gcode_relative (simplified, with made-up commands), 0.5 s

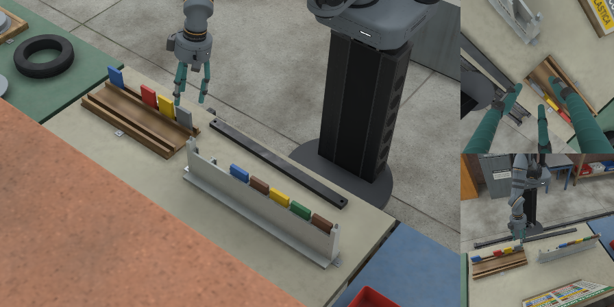R 583 -208 958, 19 -5 -98, 98 1 19, 68. Base. Camera 1607 839 2254, -52 -45 -73, -64 77 -2

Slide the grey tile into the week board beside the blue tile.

G91 G1 X-10.2 Y-19.5 Z-44.6 A3.2 B9.3 C0.0 S68.3
